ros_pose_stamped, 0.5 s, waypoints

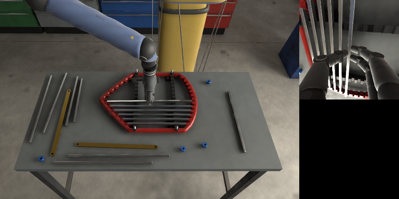R 555 -226 899, 14 1 -99, -99 -1 -14, 4, tips 0 -14 176, 15 13 177, -15 12 178. Base. Camera 1266 -232 1881, -59 1 -81, -1 100 1
pose: {position: {x: 0.5551, y: -0.2259, z: 0.8989}, orientation: {x: -0.711, y: 0.700, z: -0.047, w: 0.055}}
gripper: {position: 0.0037}
thumb: {thumb_x: 0.0000, thumb_y: -0.0138, thumb_z: 0.1756}
index: {index_x: 0.0152, index_y: 0.0125, index_z: 0.1774}
middle: {middle_x: -0.0152, middle_y: 0.0124, middle_z: 0.1777}
base: {forward: 0.0000, left: 0.0000, turn_left: 0.000}

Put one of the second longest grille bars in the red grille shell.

pose: {position: {x: 0.5549, y: -0.2258, z: 0.8993}, orientation: {x: -0.711, y: 0.700, z: -0.047, w: 0.055}}
gripper: {position: 0.0084}
thumb: {thumb_x: 0.0000, thumb_y: -0.0162, thumb_z: 0.1759}
index: {index_x: 0.0152, index_y: 0.0148, index_z: 0.1777}
middle: {middle_x: -0.0152, middle_y: 0.0147, middle_z: 0.1780}
